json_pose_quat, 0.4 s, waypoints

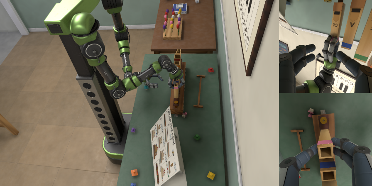R 483 -33 242, -3 -1 -100, -100 -1 3, 22, tips 0 -20 144, 12 19 146, -12 19 145. L 359 1 240, 86 -51 5, 51 86 0, 43, tips 0 31 145, 12 -29 146, -12 -29 146. Base. Camera 583 -1117 1481, -21 62 -76, 98 16 -14
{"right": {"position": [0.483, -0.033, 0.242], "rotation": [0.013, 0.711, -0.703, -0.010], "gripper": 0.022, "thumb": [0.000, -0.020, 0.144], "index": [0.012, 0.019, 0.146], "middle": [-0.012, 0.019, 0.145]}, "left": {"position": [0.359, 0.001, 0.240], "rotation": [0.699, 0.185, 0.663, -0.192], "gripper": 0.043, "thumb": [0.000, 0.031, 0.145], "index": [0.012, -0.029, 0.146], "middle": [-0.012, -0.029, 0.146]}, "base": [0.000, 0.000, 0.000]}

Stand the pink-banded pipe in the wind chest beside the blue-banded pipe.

{"right": {"position": [0.482, -0.032, 0.233], "gripper": 0.007, "thumb": [0.000, -0.006, 0.139], "index": [0.012, 0.006, 0.141], "middle": [-0.012, 0.006, 0.141]}, "left": {"gripper": 0.044}}
